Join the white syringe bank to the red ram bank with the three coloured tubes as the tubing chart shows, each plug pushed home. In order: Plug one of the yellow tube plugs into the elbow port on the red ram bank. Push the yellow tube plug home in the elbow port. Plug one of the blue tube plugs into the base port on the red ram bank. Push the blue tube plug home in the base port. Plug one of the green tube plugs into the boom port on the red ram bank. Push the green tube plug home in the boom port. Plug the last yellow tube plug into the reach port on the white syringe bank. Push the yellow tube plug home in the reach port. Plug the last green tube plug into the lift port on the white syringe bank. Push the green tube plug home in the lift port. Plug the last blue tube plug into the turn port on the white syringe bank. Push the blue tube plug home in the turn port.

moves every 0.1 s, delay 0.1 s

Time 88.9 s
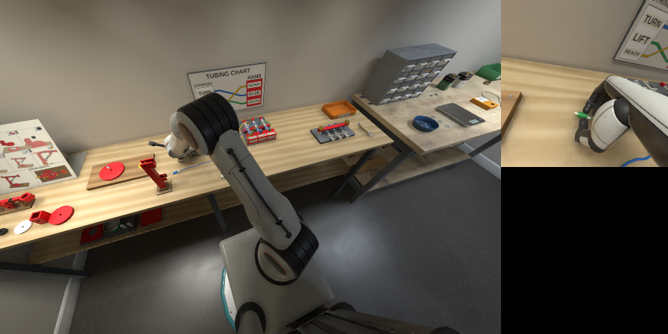C554 R406686408469595504511500599002t525549654i526582656m509562605r486557594l470555584e482556321

Rt500499501i500500501
Rt500503499i501496498m500500499r500501499l501500499
Rt501508496i502491495m500500495r500500496l501501496
R502502499t501513494i502488493
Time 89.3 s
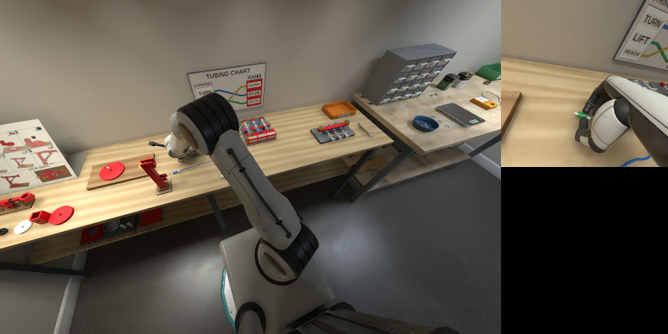C554 R406686408469595504511500599000t525550653i526580656m509562603r486557592l470556583e482556321

Rt501512495i502489494m500500495r500500496l501501496
Rt501512496i502489495m500500496r500500496l501501497
Rm500500496r499500496l501501497
Ri502488495m500500496r499501496l500501497
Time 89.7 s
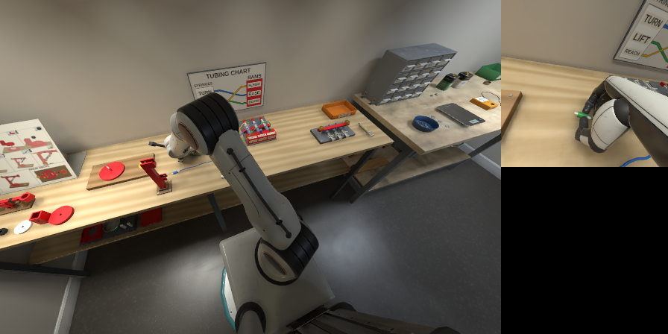C554 R406687408469595504511500599000t525551653i527579655m509562598r486557588l470557579e482556321

R502500500t501512495m500500496r500501496l500500497
R502493500500500499500m500500496r500501496l500501497
R502484500500499498500m500500496r500501496l500501497
R500472499503497493500
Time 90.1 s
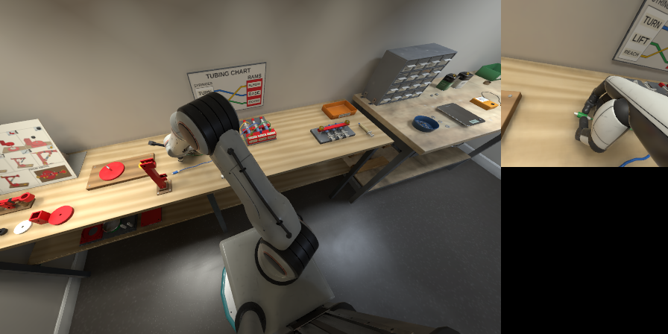C554 R407685408470595504511500599000t525551653i527579656m509562593r486558583l470558575e483556320

R500465499505494488500t501508497i501492496m500501497r499502498l500501498
R499461498505493485500t500507497i500494496m500502498r499502498
R500460499505493484500t501508497i501492496
R500459499505492484500t501510496i502491495r500502499
